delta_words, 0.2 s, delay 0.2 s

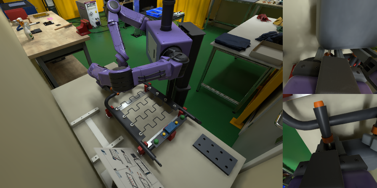R -143 671 786, -3 100 4, -75 0 -66, 34. L -238 670 703, 22 94 26, 71 -34 62, 34. Base. Camera 750, -1 73 69, 100 2 0

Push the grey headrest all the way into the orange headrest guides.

R right 1 up 36 near 1 tipaway 0 L left 7 up 34 near 11 B500500500
